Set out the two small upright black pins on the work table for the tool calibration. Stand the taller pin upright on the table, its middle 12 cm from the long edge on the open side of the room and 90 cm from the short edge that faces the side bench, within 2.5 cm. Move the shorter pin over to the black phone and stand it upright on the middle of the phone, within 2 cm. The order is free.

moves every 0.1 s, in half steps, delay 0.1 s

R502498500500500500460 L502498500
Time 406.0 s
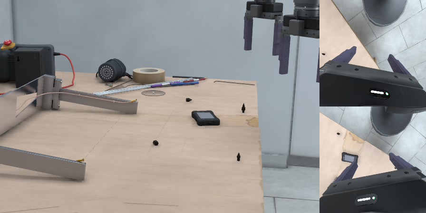C514 R581561662500600500558500418110e660480690 L592565583500600500557500418110e676485580

R500506490500502500460 L510498498
R495516474500504500460 L522498491
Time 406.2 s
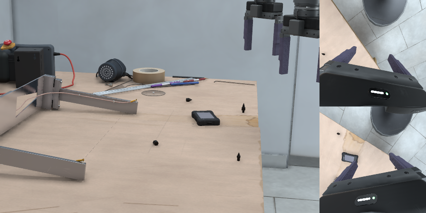C514 R581562662500600500557500418110e660480690 L592565583500600500557500418110e675485580

R486530453500506500500 L537498482
R477544435500508502500 L553500478
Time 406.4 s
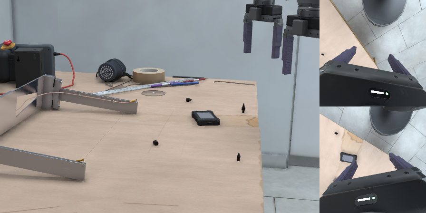C514 R580564658501600500556500417110e657479690 L595565581500600500558500418110e677484579

R475552421500510502500 L559500473
R472556415498510502500 L559498475
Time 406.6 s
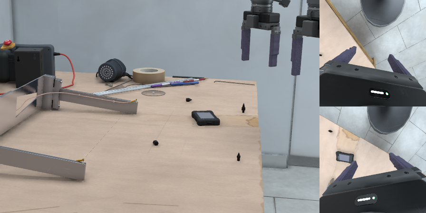C514 R577570650501600501553500415106e650479689 L601565579500600500557500418110e683482577

R470558415498510502460 L547498480
R470558415498510502460 L535498486
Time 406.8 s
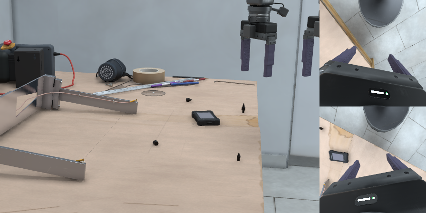C514 R573576641501600501550500413088e641480687 L607565576500600500558500418110e689481575

R470558413498512502460 L522498491
R470558413498512502462 L510498498
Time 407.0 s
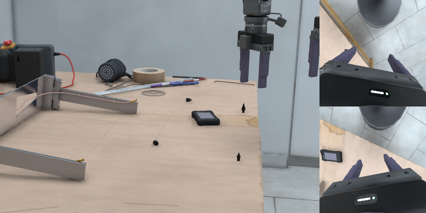C514 R570583632501600501546500411070e630482685 L610565574500600500558500418110e692480573

R470560413498510502500 L504500500
R472560413498510502500
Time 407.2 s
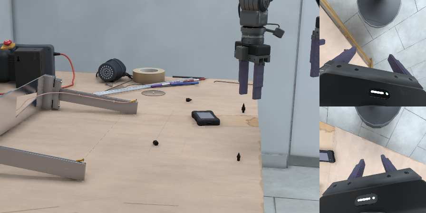C514 R566590622501600501542500409052e619486681 L610565574500600500558500418110e693480573

R472562417498512502500
R473566421498512502500
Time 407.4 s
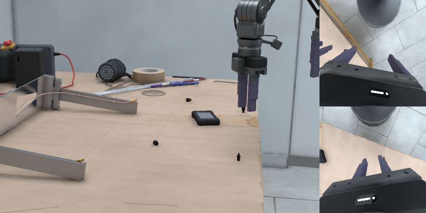C514 R563597613501600501538500408036e609490676 L610565574500600500558500418110e693480573

R475570433498510502500
R482572445500510504500
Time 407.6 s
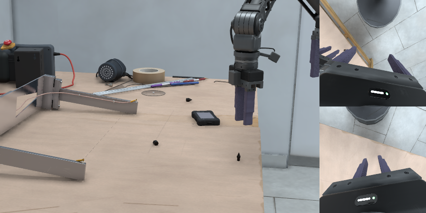C514 R560604604501600500534500406036e601496670 L610565574500600500558500418110e693480573

R486564465500508504500
R493550484498506502500
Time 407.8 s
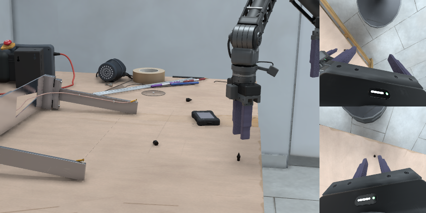C514 R558612599501600501531501405036e596502663 L610565574500600500558500418110e693480573

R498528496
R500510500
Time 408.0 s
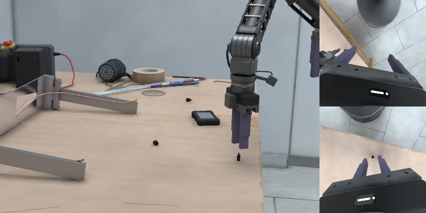C514 R557617598501600500529500404036e594505661 L610565574500600500558500418110e693480573

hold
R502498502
